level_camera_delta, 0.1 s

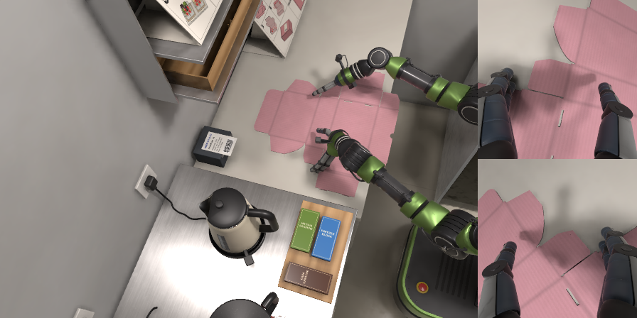R 139 1350 982, -46 82 35, 78 19 59, 126, tips 0 -75 146, 12 74 147, -12 73 147. L 69 1351 703, -52 82 25, 17 -19 97, 126, tips 0 75 145, 12 -74 147, -12 -74 147. Base. Camera 1386, -14 88 45, 99 16 0

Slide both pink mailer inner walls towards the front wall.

R537503486499500500500t500500500i500500500m500500500 L537502487500500499500i500500500 B500500500
